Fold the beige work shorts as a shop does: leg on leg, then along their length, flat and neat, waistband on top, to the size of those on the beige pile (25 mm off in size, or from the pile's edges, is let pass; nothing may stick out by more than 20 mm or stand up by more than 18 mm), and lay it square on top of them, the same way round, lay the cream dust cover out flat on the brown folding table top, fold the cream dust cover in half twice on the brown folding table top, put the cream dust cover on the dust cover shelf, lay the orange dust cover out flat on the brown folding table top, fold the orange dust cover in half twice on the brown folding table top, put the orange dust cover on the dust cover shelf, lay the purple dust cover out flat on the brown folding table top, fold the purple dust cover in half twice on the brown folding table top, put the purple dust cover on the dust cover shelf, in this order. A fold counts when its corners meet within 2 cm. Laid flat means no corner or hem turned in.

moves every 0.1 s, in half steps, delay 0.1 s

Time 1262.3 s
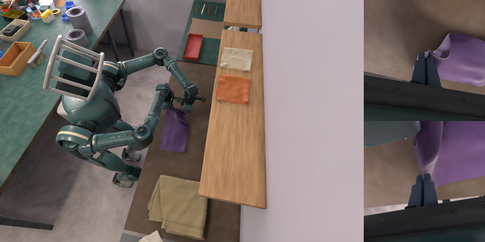C559 R487764428522598505483509402002e457711351 L508764424489599510484508402002e472701479

R497500474513500499500 L497500479516500495500
R495502471513500499500 L498504476516500495500
R495506468515500498500 L498508473516500495500
R495508468514500496500 L496510470513500495500
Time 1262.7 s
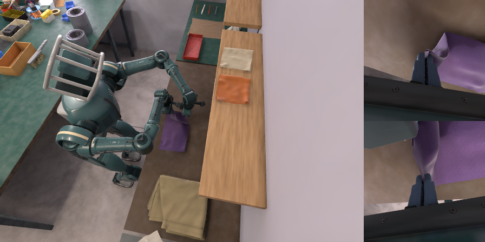C559 R487764422523596515483519403002e457713338 L508764419491597522484520403002e474700470

R494510469512500497500 L495510471513502495500
R494512469512500497500 L496510472513502495500
R495512468513500499500 L497510471511500496500
R495512468509500499500 L496510470508500498500
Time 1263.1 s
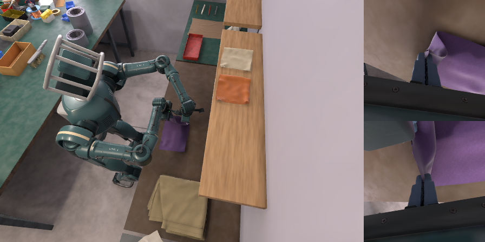C559 R486766415525594525483529406002e456717326 L507766413495595532484530406002e476701460

R494510466506500499500 L495508468506500499500
R493512467e488504459 L495510468
R494512466503500501500 L496512470503500498500e500504463
R495512468503500501500 L496512470503500498500e499502462
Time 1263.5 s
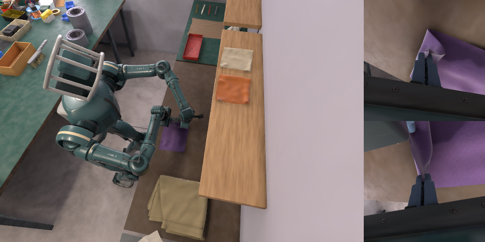C559 R485769408525592529484533407002e453719317 L506769406495593535484534407002e476703451

R494510466504500500500 L495510468503500498500
R495510468 L496512470
R494510473502500499500 L498510476502500499500
R496508481 L498508485502500499500
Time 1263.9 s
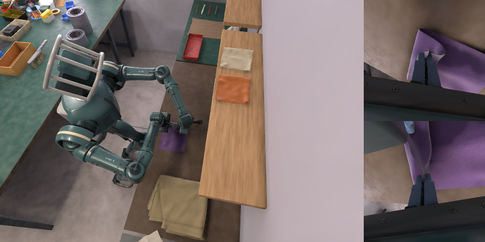C559 R484771401526591531484536408002e450721310 L505771399496593538485537408002e475704444

R497506488 L498506489
R498502492 L501504495
hold
hold
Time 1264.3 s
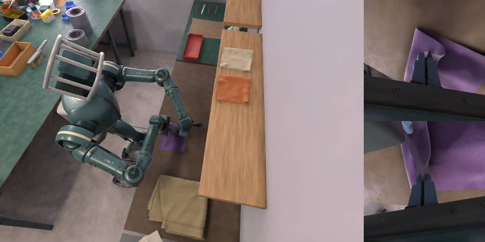C559 R483772398526591531484536408002e449721308 L505772397496592538485537408002e475705442

hold
R499502494503500501500 L500502496502502499500
R497504488 L498504489
R496508481 L499506482502500499500
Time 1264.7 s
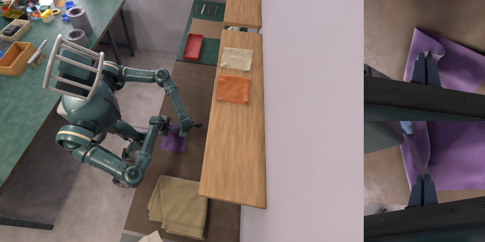C559 R483773397526591532484537409002e448722307 L504772396496592539484538409002e475705441

R497510474502500499500 L498508480502500499500
R496510470504500500500 L497510479503500498500
R496510472 L496510477
R494510473 L496510477
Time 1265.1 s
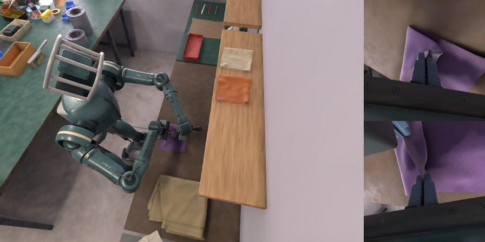C559 R483775391526590534484539409002e444724301 L504774391496591541485540410002e474708435

R496512472502500499500 L497510479
R496510472 L496510477
R496510472 L496510477
R495508475 L498510480
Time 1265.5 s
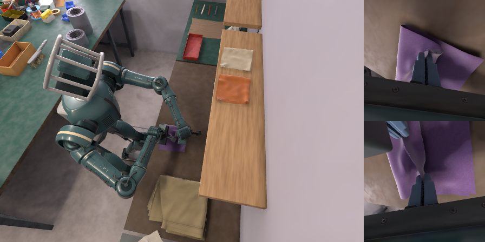C559 R482777385526590535484540410002e440725295 L503776386496591541485540409002e472710430

R497508479501500502500 L499508482
R497506483 L499506487
R497504488502500499500 L499504491
hold
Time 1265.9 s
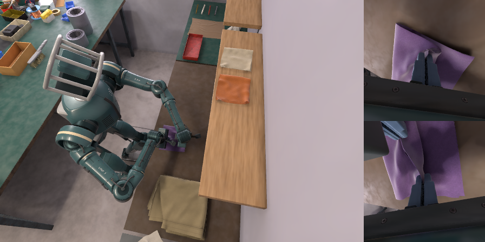C559 R481779381527589536484541410002e438726292 L502778383496591541485540409002e471711426

hold
hold
hold
R500500496 L501504497
R498504492e497492495 L501508495497500499500
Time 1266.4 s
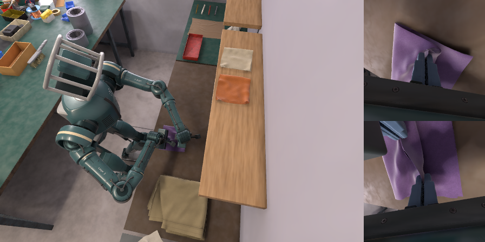C559 R481779381527589536484541410002e437726292 L502778383496591540485540409002e471712426

R496506486498500501500 L499510491494502501500
R496506481 L500512488494502501500
R495506484 L499510491496500500500
R497506490 L501508495497500499500
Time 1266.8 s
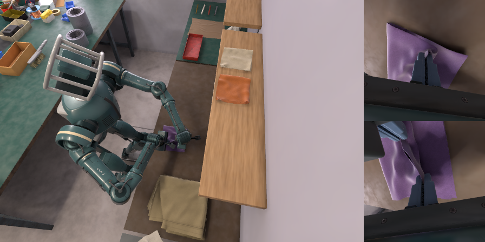C559 R481780378526590536484541410002e435725290 L502780381495593537484536408002e471713425

R497504495
L503502501499500498500
hold
L504502502
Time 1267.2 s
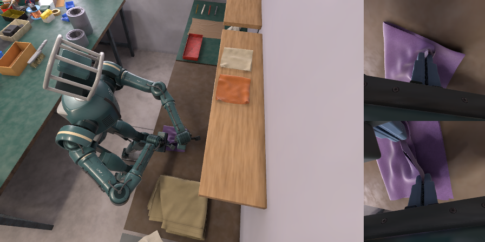C559 R481781377526590536484540410002e435725289 L502780380495593536484535408002e471713426

R499498498500500500490 L504502502499502498528
R498500497 L503502501496502500500
R497500495 L502500496491500501500e506490510
R498500492 L499498491485500502500
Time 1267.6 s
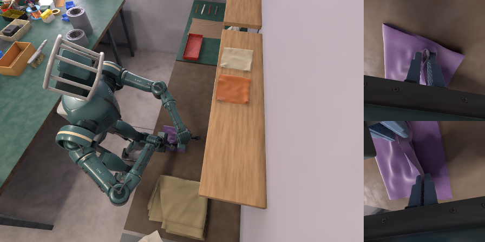C559 R480781376526590536484541410002e434725289 L502781380495595531484530406027e471713427

R497500490 L499496491482500501500
L498498492485500502500
R498502497 L500498496492500502500
L501500497497500502500
